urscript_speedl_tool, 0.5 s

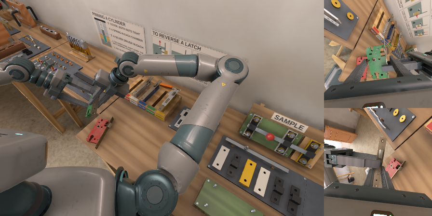R -294 531 454, -70 71 -7, 71 70 6, 22. L -319 540 480, 71 70 6, 70 -71 6, 88. Base. Camera 1537, -1 78 63, 100 1 0

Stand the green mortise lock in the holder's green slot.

speedl(in_tool([0.001, 0.006, -0.005, 0.00, 0.00, 0.00]), a=5) # right
rq_move(255) # right
speedl(in_tool([0.002, 0.001, -0.036, 0.00, 0.00, 0.00]), a=5) # left
rq_move(80) # left
set_base([0.000, 0.000, 0.000])
